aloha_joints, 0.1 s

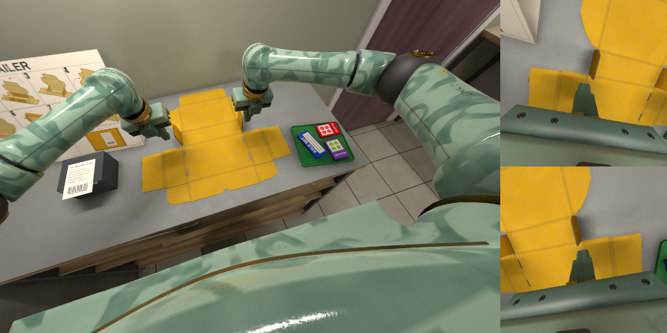R joints 82 33 -86 91 96 -88 85, 554 -137 95, 19 11 -98, 0 -99 -12, 0. L joints 71 31 -70 90 93 -100 84, 556 137 95, 18 -12 -98, -2 -99 12, 0. Torso joints 309. Base. Camera 139 -19 546, 45 -14 -88, -30 -96 0
[1.233, 0.537, -1.216, 1.564, 1.623, -1.744, 1.465, 0.00, 1.425, 0.579, -1.504, 1.587, 1.669, -1.528, 1.484, 0.00, 0.309, 0.000, 0.000, 0.000]

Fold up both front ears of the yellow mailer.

[1.198, 0.650, -1.247, 1.727, 1.673, -1.788, 1.521, 0.00, 1.411, 0.677, -1.540, 1.740, 1.696, -1.573, 1.535, 0.00, 0.309, 0.000, 0.000, 0.000]
